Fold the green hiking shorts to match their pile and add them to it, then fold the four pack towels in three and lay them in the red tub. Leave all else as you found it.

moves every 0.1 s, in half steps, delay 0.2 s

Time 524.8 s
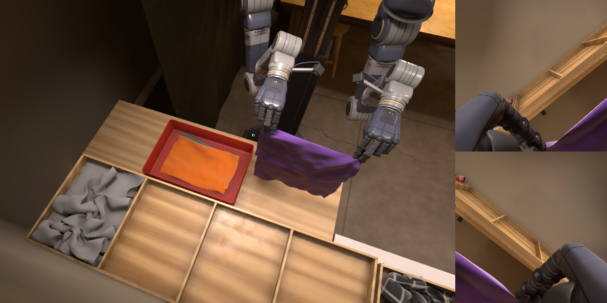C562 R527667354484585450475447419000t516537624i524547625m506546624r490543556l478542551e527706433 L586667333476585453538553576000t515461624i523457623m506451625r490457556l478459551e620708402

hold
hold
hold
hold
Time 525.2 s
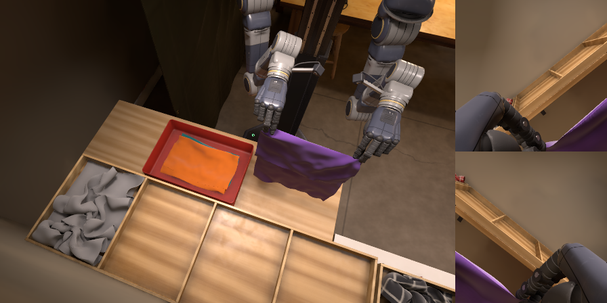C562 R527667354484585450475447419000t516537624i524547625m506546624r490543556l478542551e527706433 L586667333476585453538553576000t515461624i523457623m506451625r490457556l478459551e620708402

hold
hold
hold
hold
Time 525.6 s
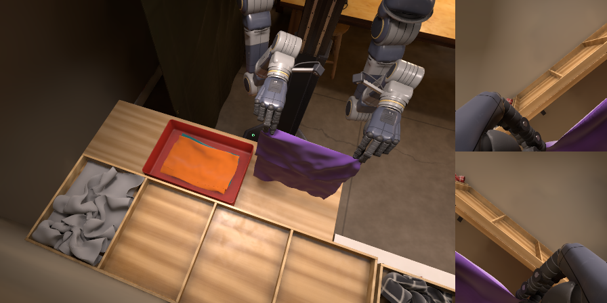C562 R527667354484585450475447419000t516537624i524547625m506546624r490543556l478542551e527706433 L586667333476585453538553576000t515461624i523457623m506451625r490457556l478459551e620708402

hold
hold
R494490501496502501500 L494486501496502501500
R488480500494504501500 L486474502493504503500
